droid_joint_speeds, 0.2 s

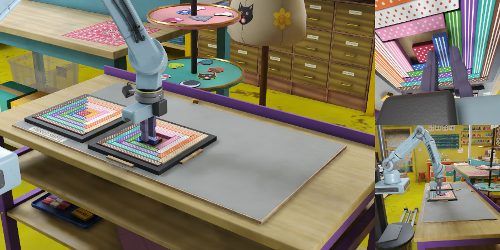R joints 12 47 -17 111 21 31 32, 497 -203 767, -1 0 -100, -100 1 1, 15. Torso joints 475. Base. Camera -443 -1038 1352, 72 55 -41, 61 -80 -1

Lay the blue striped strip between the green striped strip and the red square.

[0.03, 0.06, 0.04, 0.00, 0.05, -0.07, -0.01, 1.00, 0.000, 0.000, 0.000, 0.00]
